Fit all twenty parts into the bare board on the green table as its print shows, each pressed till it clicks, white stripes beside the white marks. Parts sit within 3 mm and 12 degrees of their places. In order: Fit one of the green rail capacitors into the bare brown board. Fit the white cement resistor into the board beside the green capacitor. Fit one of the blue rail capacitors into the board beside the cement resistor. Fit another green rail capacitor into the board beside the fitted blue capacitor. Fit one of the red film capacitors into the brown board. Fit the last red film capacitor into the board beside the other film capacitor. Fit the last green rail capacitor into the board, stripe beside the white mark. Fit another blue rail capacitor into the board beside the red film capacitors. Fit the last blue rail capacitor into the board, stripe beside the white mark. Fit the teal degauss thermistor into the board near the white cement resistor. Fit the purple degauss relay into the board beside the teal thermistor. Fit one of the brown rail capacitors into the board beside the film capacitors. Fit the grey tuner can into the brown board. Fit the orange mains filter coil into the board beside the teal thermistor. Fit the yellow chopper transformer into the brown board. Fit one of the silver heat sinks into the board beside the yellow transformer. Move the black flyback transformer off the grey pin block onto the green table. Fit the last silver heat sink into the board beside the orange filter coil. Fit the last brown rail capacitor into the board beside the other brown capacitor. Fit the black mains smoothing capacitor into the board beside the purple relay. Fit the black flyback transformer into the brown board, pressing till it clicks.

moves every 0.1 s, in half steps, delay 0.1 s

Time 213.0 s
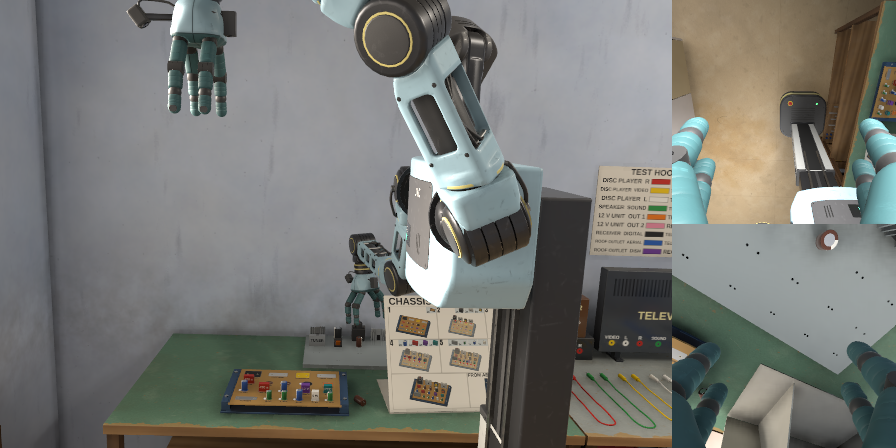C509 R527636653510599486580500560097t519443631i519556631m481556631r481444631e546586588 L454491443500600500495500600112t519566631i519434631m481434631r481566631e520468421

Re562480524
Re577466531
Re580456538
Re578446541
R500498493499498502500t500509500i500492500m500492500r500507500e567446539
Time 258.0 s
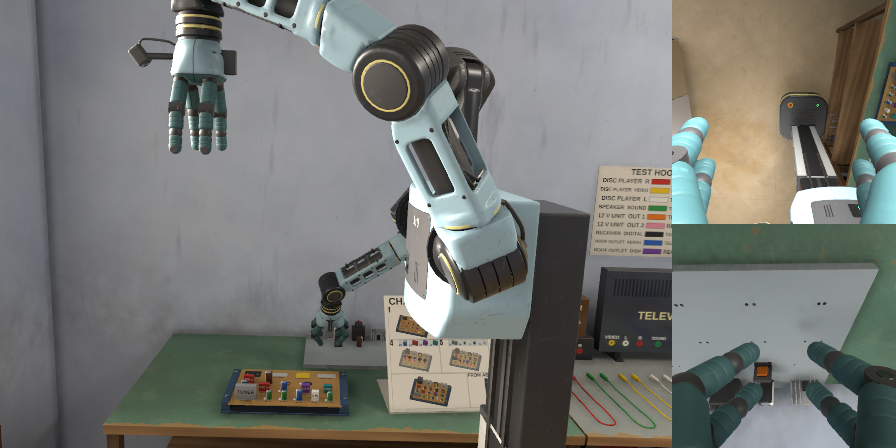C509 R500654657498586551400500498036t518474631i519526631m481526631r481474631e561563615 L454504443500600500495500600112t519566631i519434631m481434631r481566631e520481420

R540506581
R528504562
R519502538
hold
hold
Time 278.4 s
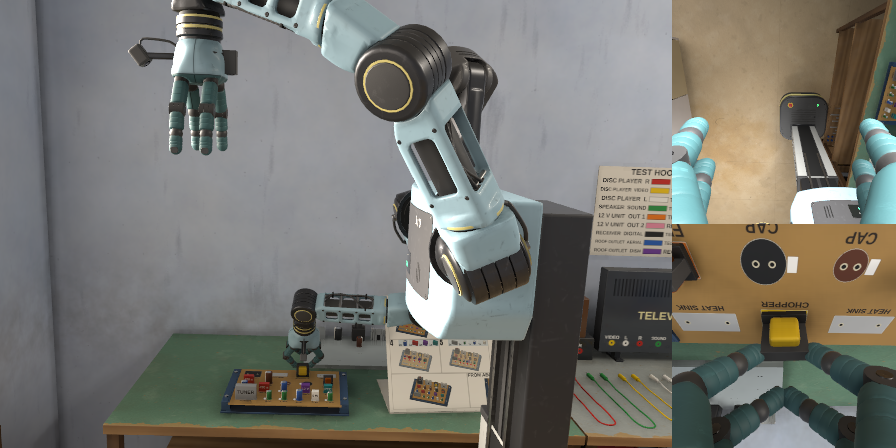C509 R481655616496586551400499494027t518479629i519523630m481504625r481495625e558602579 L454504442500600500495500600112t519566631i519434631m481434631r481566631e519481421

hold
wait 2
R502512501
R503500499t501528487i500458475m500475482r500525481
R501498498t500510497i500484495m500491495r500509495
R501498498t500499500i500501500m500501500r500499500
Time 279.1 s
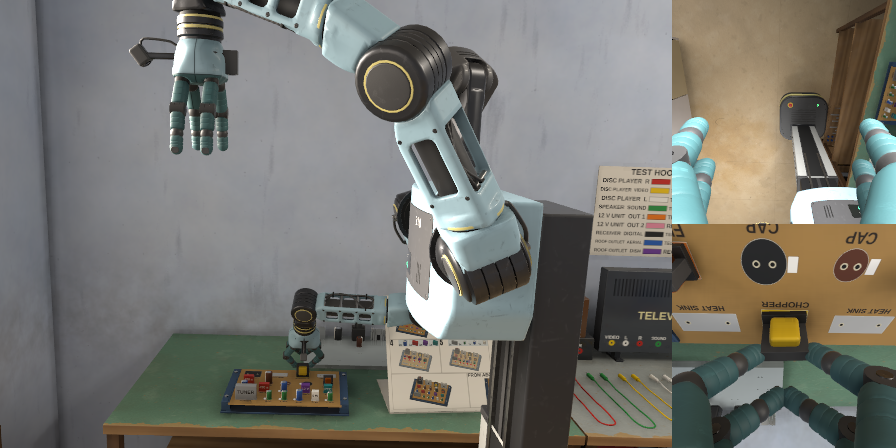C509 R481655616496586551400499494028t518479629i519523630m481505625r481495625e558602579 L454504443500600500495500600112t519566631i519434631m481434631r481566631e519481421

R501498498t500497500i500503500m500503500r500497500
R503494499t500496500i500505500m500504500r500496500
R503484499t500494500i500506500m500514503r500486503
R502472504t500494502i500505501m500517505r500483505
R497466524t500499502i500500501m500516505r500485505
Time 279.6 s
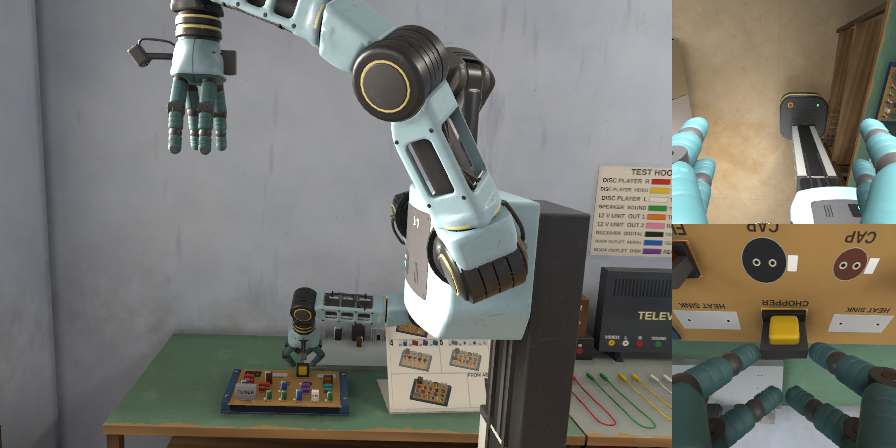C509 R481654616497586551400500494038t518473630i519528630m481511626r481489626e559602579 L454504443500600500495500600112t519566631i519434631m481434631r481566631e520481421

R493466550t500496501i500504501m500515503r500485503
R488468580t500495500i500505500m500512501r500488501
R488470603500502500500i500505500m500509501r500491500
R490472619
R497474627r500497500
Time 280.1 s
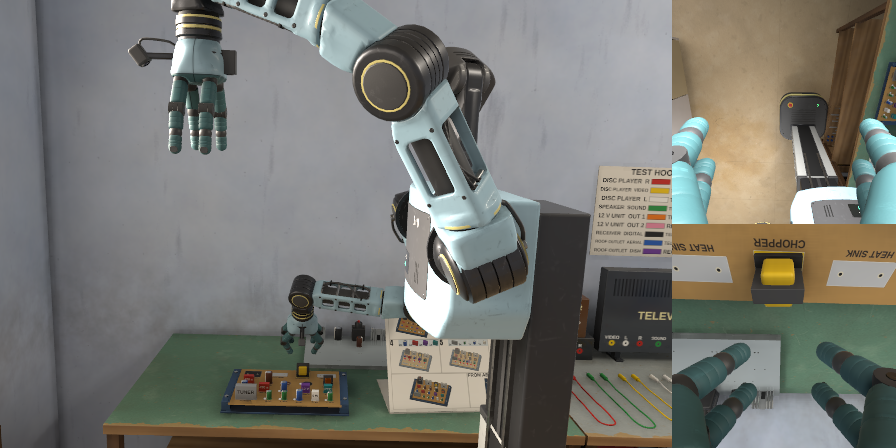C509 R479648627497586551400500494051t518466631i519533631m481532631r481468631e556600584 L454504443500600500495500600112t519566631i519434631m481434631r481566631e520481421

R504474631502502501500
R510474633
R519476634502502501500
R524478632502502501500
R534478629
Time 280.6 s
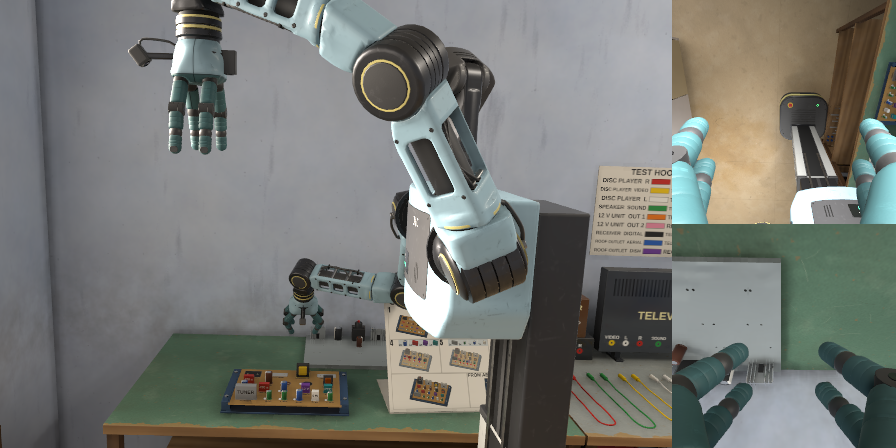C509 R479644651498586551400500496053t518465631i519534631m481534631r481466631e550594594 L454504443500600500495500600112t519566631i519434631m481434631r481566631e520481421

R539480623502502501500
R540482611502502501500
R539484597
R536488576
R531492557
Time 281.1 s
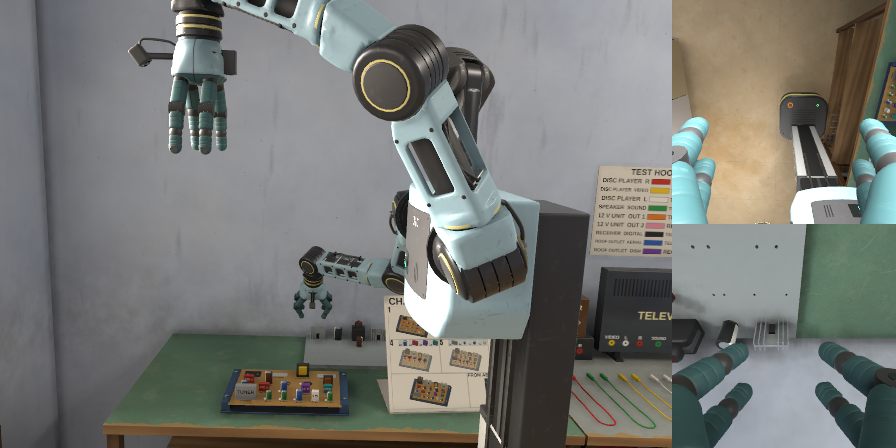C509 R485640678498586551400500497053t518465631i519534631m481534631r481465631e546587602 L454504443500600500495500600112t519566631i519434631m481434631r481566631e520481420

R520496533
R511496516
hold
R503498499500502500500
hold
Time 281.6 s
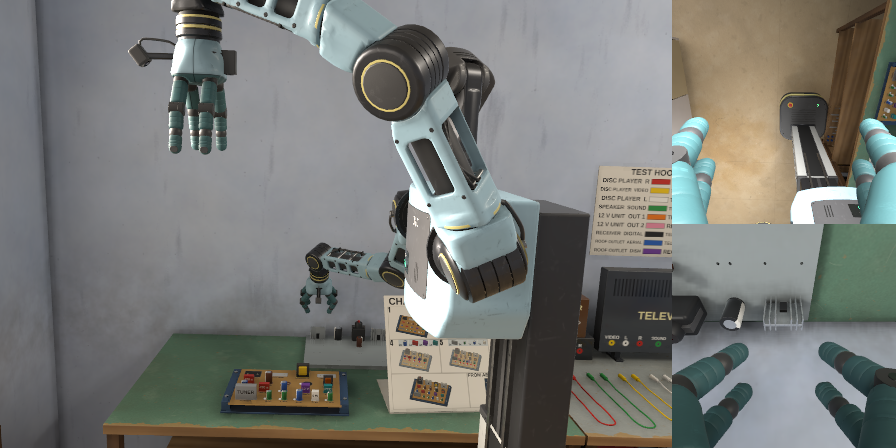C509 R489639686498586551400500497053t518465631i519534631m481534631r481465631e545584605 L454504443500600500495500600112t519566631i519434631m481434631r481566631e520481420

hold
hold
R504502498 L504504498
R502516497e500518500 L504518498e499518502
R502534497e500536500 L504536498e499536502
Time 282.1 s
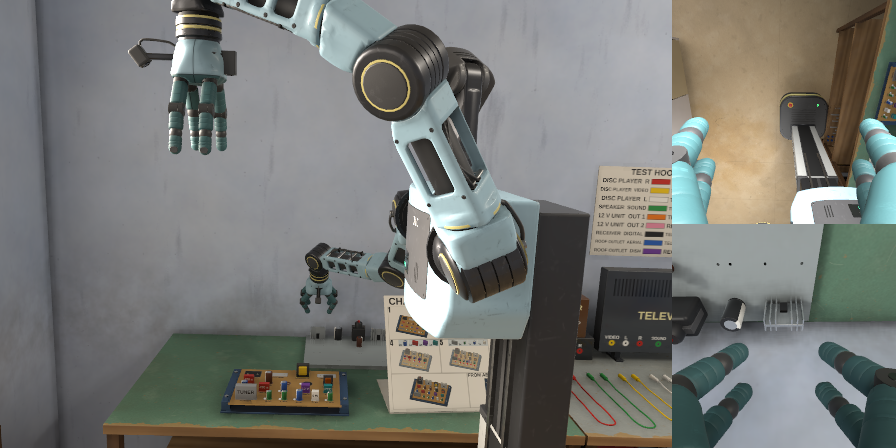C509 R489640686499586551400500498053t518465631i519534631m481534631r481465631e544584605 L454504443500600500495500600112t519566631i519434631m481434631r481566631e520481420

R501550498e498552499 L502552497e499552502
R501556498e497556501 L502558497e497556501
R503552499e497556501 L502554497e497556501
R501540498e500546500 L504540498e498548503
hold
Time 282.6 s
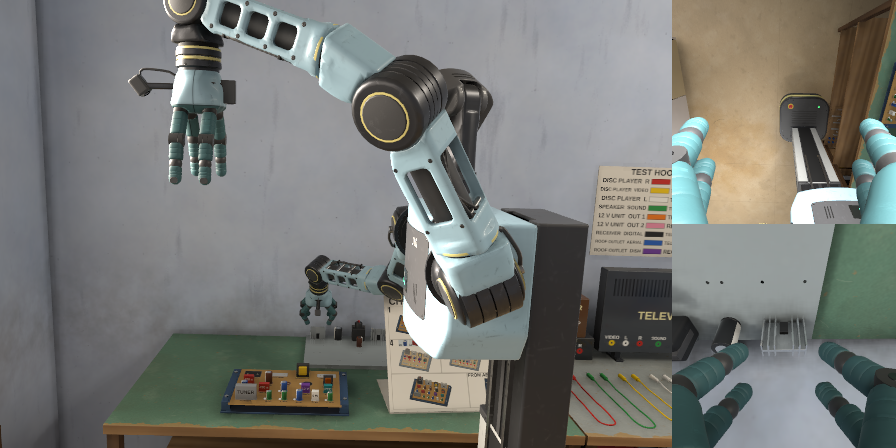C509 R489649686499586551400500498053t518465631i519534631m481534631r481465631e544593605 L454513443500600500495500600112t519566631i519434631m481434631r481566631e520489420

hold
hold
hold
hold
R503506511
R503508525
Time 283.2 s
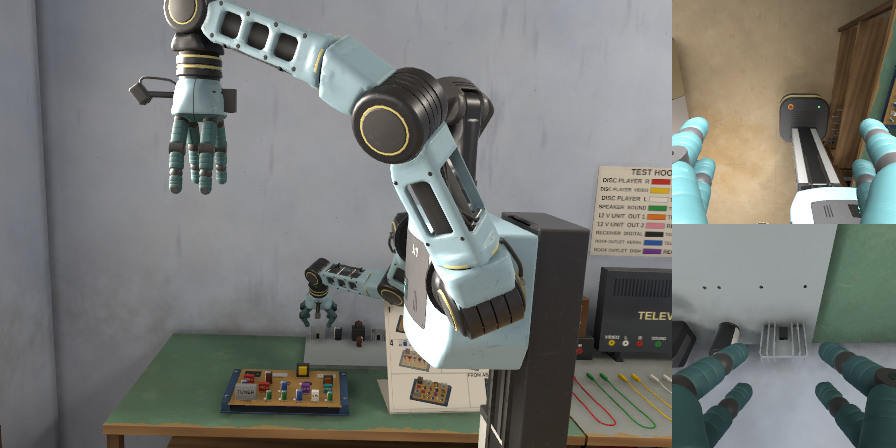C509 R489651686499586552400500498053t518465631i519534631m481534631r481465631e544596605 L454516443500600500495500600112t519566631i519434631m481434631r481566631e520493421

R503512542
R500516554
R500522554
R502524543
R504524524
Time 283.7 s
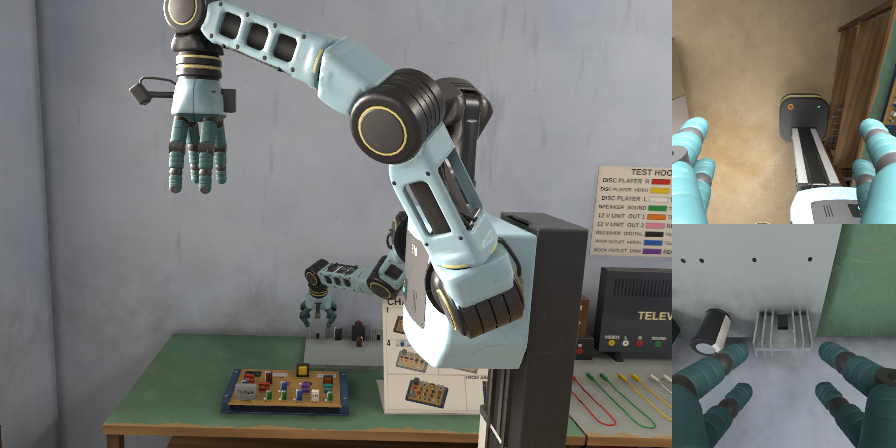C509 R488655695499586551400500498053t518465631i519534631m481534631r481465631e537593607 L453516444500600500495500600112t519566631i519434631m481434631r481566631e519493421

R505518508 L506500490
R504512500
hold
hold
Rt500504500i500496500m500497500r500504500
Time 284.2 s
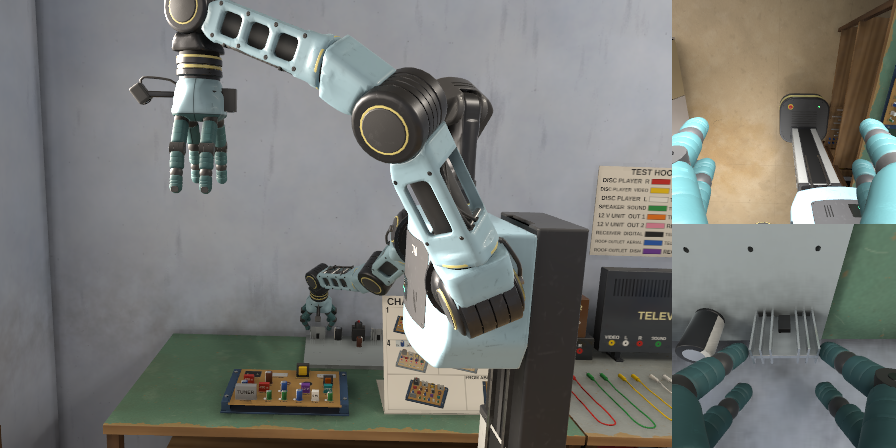C509 R489658697499586551400500498053t518465631i519534631m481534631r481465631e531590608 L454516443500600500495500600112t519566631i519434631m481434631r481566631e520493420

Rt500509499i500486498m500485498r500514498
Rt500503500i500497500m500497500r500503500
Rt500508499i500487498m500488498r500512498
R502498497t500515496i500477494m500482494r500518495
Rt500527490i500460482m500465483r500535484
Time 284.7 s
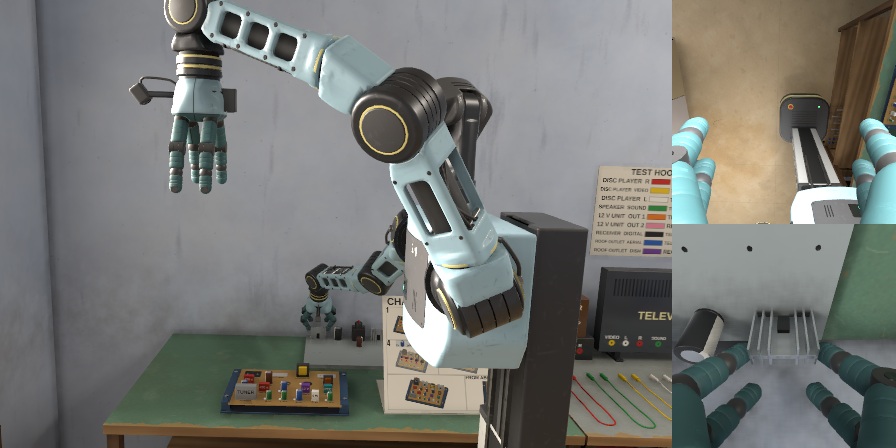C509 R489658697499586551400500498045t518469631i519531631m481524630r481476630e531590608 L454516443500600500495500600112t519566631i519434631m481434631r481566631e520493420

Rt500537483i500447467m500458471r500542472
Rt500534485i500449469m500472481r500528481
Rt500527490i500455477m500486492r500515492
Rt501521493i500463484m500494497r500507497
Rt501515496i500471490m500501501r500499501
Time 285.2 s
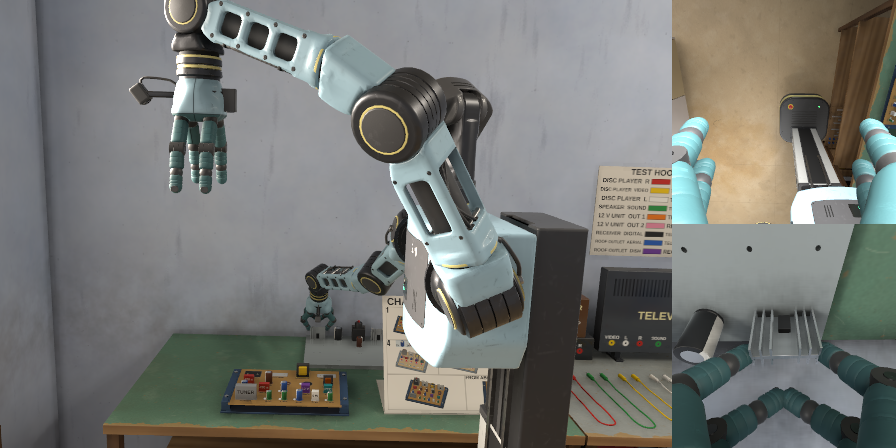C509 R489658697499586551400500498042t518472630i519530631m481505623r481495623e531590608 L454516443500600500495500600112t519566631i519434631m481434631r481566631e520493420

Rm500501501
Ri500472490
hold
R502498497
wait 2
R502484497
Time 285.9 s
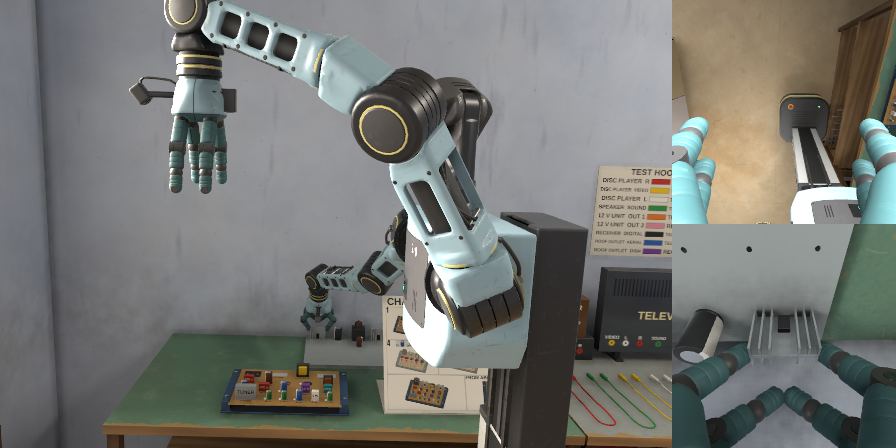C509 R489658697499586551400500498043t519471630i519530631m481507625r481493625e531590608 L454516443500600500495500600112t519566631i519434631m481434631r481566631e520493420

R497470493
R475464487
R448470477
R416476465
R393480453
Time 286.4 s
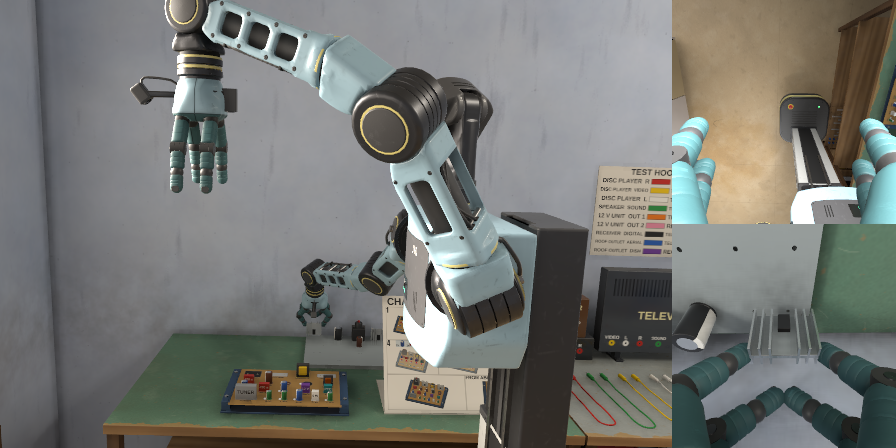C509 R484654695499586551400500498043t519471630i519530631m481507625r481493625e532590608 L454516443500600500495500600112t519566631i519434631m481434631r481566631e520493420

R380482440
R376484431
R381484419
R387484409
R400484396
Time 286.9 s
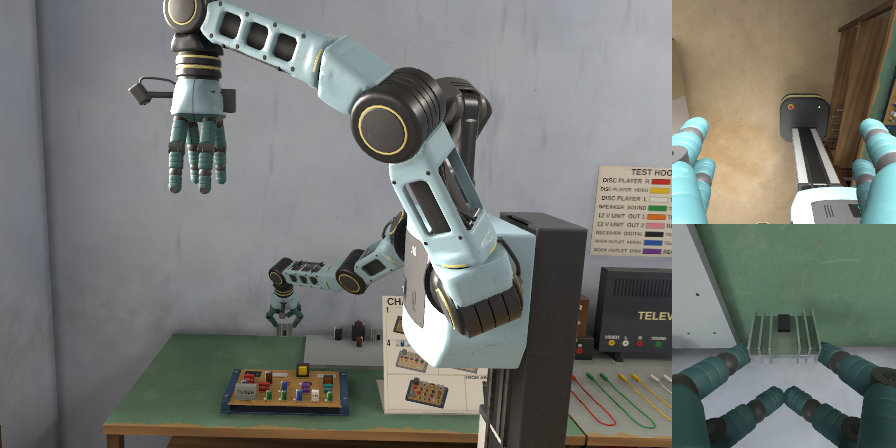C509 R460651682499586551400500498043t519471630i519530631m481507625r481493625e517588603 L454516443500600500495500600112t519566631i519434631m481434631r481566631e520493420

R414484384
R436486371t500518496i501469489m500496498r500504498
R458488362t500522494i501463485m500490495r500509495
R485490357t500526492i501459481m500486492r500514492
R507490354t500530489i501454476m500482489r500518489
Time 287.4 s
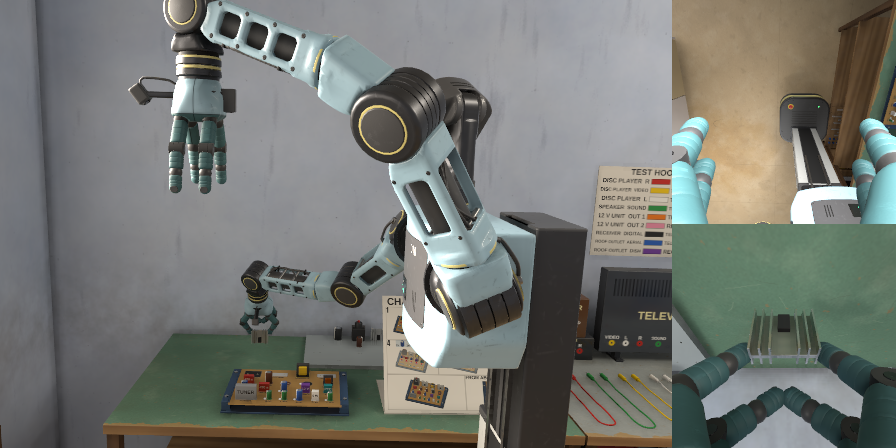C509 R445648660499586552400500498043t519471630i519530631m481506624r481493624e513595595 L454516443500600500495500600112t519566631i519434631m481434631r481566631e520493420

R530492356t500533486i501450470m500479485r500522485
R547492360t499536484i501447465m500476481r500525481
R561494363i501447465
R570494371i501447465r500524482
R573496385t501535484i501447465m500476482
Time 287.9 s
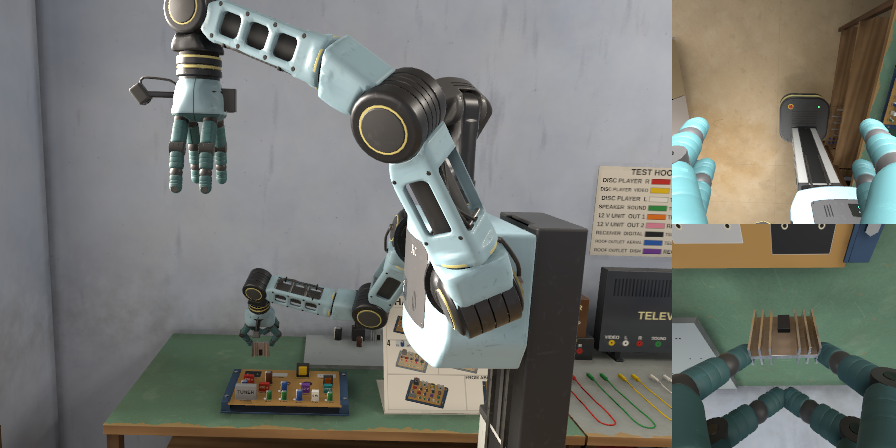C509 R451647629498586552400499498042t518471630i519530631m481505624r481495624e526607589 L454516443500600500495500600112t519566631i519434631m481434631r481566631e520493420

R570496402
R560498422
R548498441
R532500463
hold
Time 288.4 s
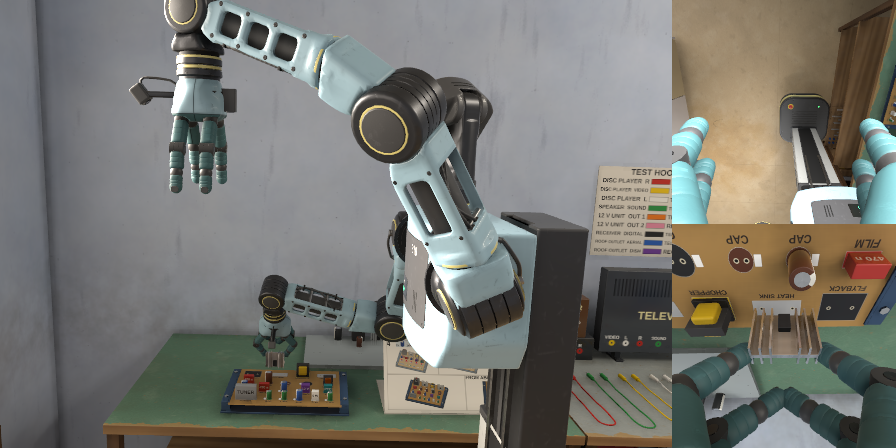C509 R463646612498586551400499498042t519472630i519530631m481505624r481495624e539613584 L454516443500600500495500600112t519566631i519434631m481434631r481566631e520493421

Rt499533486i501449468m500479484r500522484
Rt499527491i501455477m500485491r500515491
Rt499521494i502462483m500492496r500508496
Rt500515497i502471489m500501500r500500501
Ri502472490m500501500r500499500
